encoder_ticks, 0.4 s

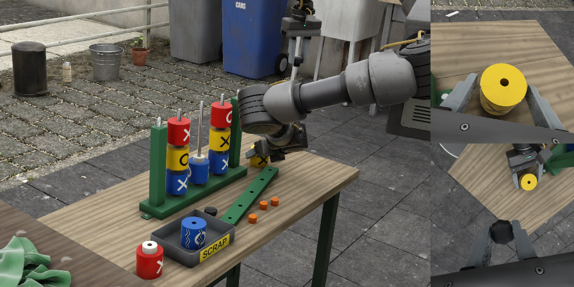R joints 134 31 -125 123 -61 25 -134, 445 -233 328, 0 0 -100, 75 66 0, 29. L joints 68 1 -122 91 4 -50 -84, 506 -145 39, 59 -56 -57, -69 -72 0, 73. Torso joints 729. Base. Camera 56 1536 783, 31 -87 -38, -93 -36 6
3568,2397,624,3452,1350,2332,523,29,2821,2056,664,3083,2088,1476,1093,73,729,0,0,2048

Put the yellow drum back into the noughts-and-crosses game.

3568,2397,624,3452,1350,2333,522,18,2813,2047,661,3055,2091,1491,1092,45,729,0,0,2048
